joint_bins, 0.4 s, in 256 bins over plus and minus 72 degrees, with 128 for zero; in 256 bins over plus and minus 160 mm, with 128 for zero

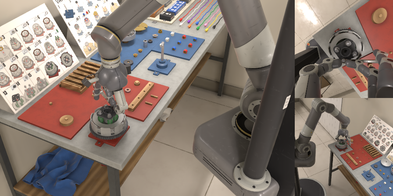R joints -32 20 2 116 -15 53 26, 445 259 111, -2 -1 -100, 100 -9 -2, 8, tips 0 -17 159, 30 95 176, 0 14 161, -30 94 176. Torso joints 754. Base. Camera -366 689 862, 65 -45 -61, -57 -82 1

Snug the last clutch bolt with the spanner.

128 128 128 128 128 127 128 0 128 128 128 128 128 128 128 128 128 128 128 128 128 128 128 128
